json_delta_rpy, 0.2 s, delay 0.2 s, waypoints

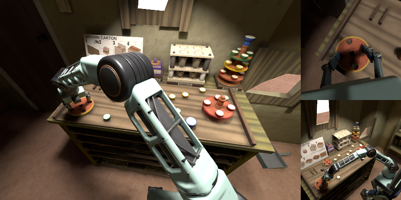R 460 620 66, 36 35 -87, 69 -72 0, 89. Base. Head 8 45. Camera 1 146 605, 70 10 -71, 14 -99 0

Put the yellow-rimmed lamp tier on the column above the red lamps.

{"arm": {"position": {"x": 0.0, "y": 0.0, "z": -10.8}, "rotation": {"roll": -0.1, "pitch": 0.0, "yaw": 0.2}}, "base": {"forward": 0.0, "left": 0.3, "turn_left": 0.0}, "head": {"pan": 0.7, "tilt": 1.0}}
